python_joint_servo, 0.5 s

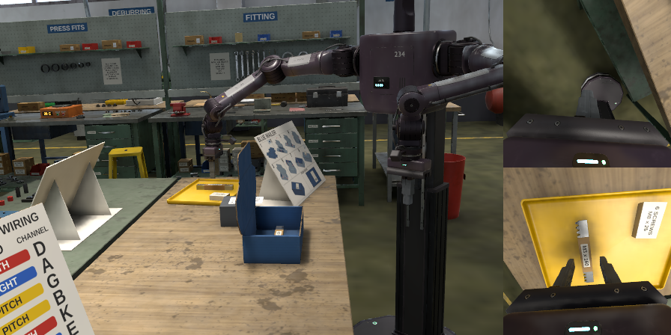R joints 83 76 -125 49 -53 24 -48, 345 -703 73, 1 -1 -100, 86 51 0, 48. L joints 84 54 -102 113 -75 -10 148, 408 214 138, 1 0 -100, 0 -100 0, 0. Torso joints 898. Base. Camera 1687 895 575, -68 -70 -23, -71 71 -5
right.servo_j([1.440, 1.328, -2.188, 0.860, -0.926, 0.420, -0.842])
right.gripper.move(0.048)
left.servo_j([1.468, 0.934, -1.783, 1.972, -1.316, -0.176, 2.588])
left.gripper.move(0.000)
torso.move(0.898)
base.move(0.000, 0.000, 0.000)

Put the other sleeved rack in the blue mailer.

right.servo_j([1.216, 1.215, -2.177, 0.727, -0.740, 0.535, -0.766])
left.servo_j([1.468, 0.935, -1.783, 1.972, -1.315, -0.177, 2.588])
